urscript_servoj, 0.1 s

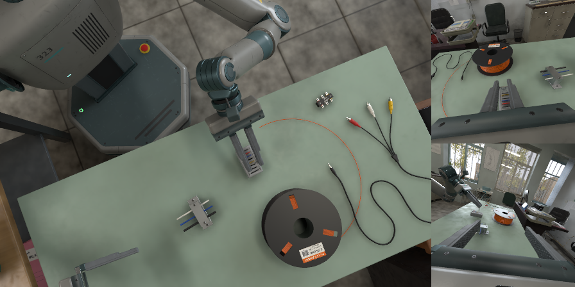R joints 45 76 -48 109 152 -35 96, 605 -285 157, 45 88 -15, 89 -43 15, 128. L joints 46 29 -43 138 -155 99 46, 606 97 88, 77 -26 -58, -32 -95 0, 23. Torso joints 561. Camera 563 3 953, -7 7 -99, 72 70 0
servoj([0.7871, 1.3202, -0.8459, 1.9049, 2.6596, -0.6038, 1.6765]) # right
rq_move(0) # right
servoj([0.8036, 0.4991, -0.7531, 2.4168, -2.7033, 1.7362, 0.8056]) # left
rq_move(210) # left
set_torso([0.561])

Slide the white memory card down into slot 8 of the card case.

servoj([0.8110, 0.4860, -0.7598, 2.3585, -2.7131, 1.6944, 0.7850]) # left
rq_move(254) # left
